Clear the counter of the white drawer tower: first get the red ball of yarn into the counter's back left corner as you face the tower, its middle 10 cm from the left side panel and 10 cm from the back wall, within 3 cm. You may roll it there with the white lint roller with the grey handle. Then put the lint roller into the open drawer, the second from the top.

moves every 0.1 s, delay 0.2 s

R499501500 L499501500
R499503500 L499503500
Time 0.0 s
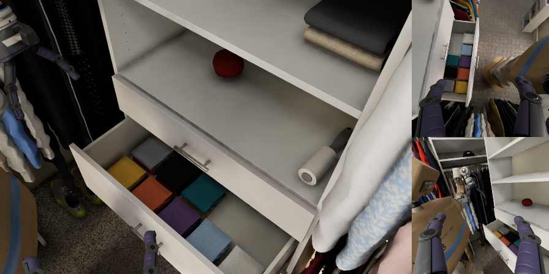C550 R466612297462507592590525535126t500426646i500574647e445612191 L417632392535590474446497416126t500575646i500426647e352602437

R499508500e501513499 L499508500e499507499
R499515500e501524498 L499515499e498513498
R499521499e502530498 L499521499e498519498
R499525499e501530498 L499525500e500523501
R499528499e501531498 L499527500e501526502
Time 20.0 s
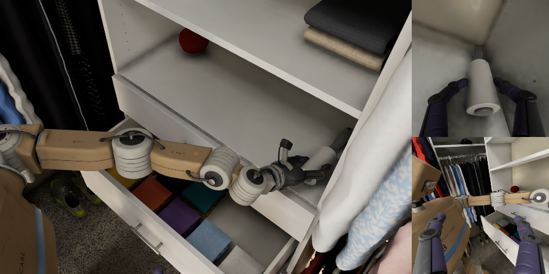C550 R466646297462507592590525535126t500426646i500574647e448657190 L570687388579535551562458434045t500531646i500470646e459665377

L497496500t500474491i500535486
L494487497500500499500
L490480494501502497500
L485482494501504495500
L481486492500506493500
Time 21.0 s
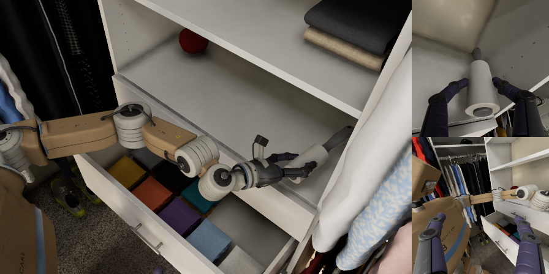C550 R466646297462507592590525535126t500426646i500574647e448657189 L555675379591518537541449424042t500529646i500471646e455666404

L461498483498516491500e481489537
L460500483498518494500
L461503486498518497500
L460505488499518500500
L462506490501518504500
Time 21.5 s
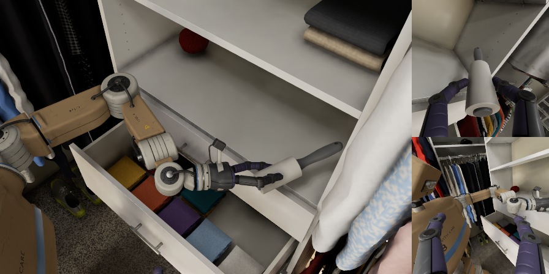C550 R465646297462507592590525535126t500426646i500574647e448657190 L534673369600505507508443418042t500529645i500471646e444659424

L467508492502518507500
L471510494504517508500e475493522
L474512497506515510500
L477516500507513512500
L480518502508512512500
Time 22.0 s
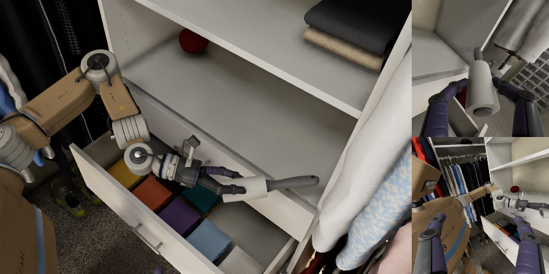C550 R466646297462507592590525535126t500426646i500574647e448657190 L517678364595518476489447416042t500529645i500471646e430653436

L483524503509512511500
L485530504509511510500
L486538505507508508500
L487546505504503504500
L489553505501501501500
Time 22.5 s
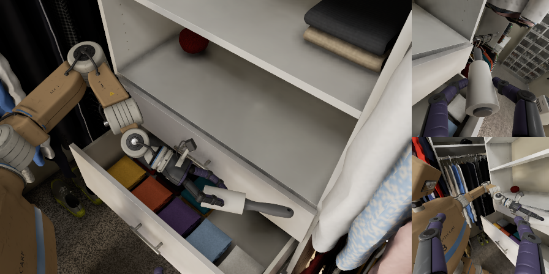C550 R466646297462507592590525535126t500426646i500574647e448657190 L508693366584540463481457412042t500529645i500471646e423655441

L493553505e496532504
L496554505e500531500
L499553503e504532496
L502546500e508527493
L504538498
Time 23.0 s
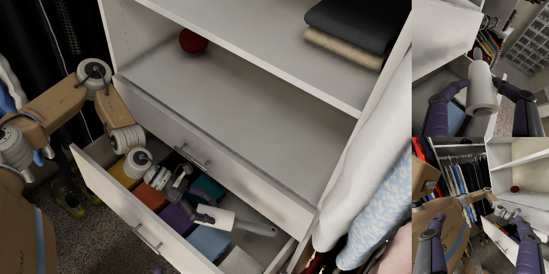C550 R465646297462507592590525535126t500426646i500574647e448657190 L505722368583542463481458411042t500529645i500471646e422672442

L504524497
L501510498
hold
hold
L499500500
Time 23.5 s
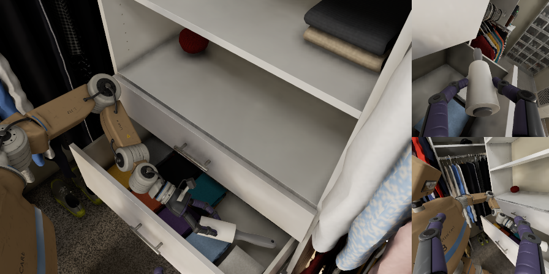C550 R465646297462507592590525535126t500426646i500574647e448657190 L507733367583541463481458411042t500529645i500471646e426678439

hold
L500500500
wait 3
L503512505501500500500
L508526510
L513538516502501500500
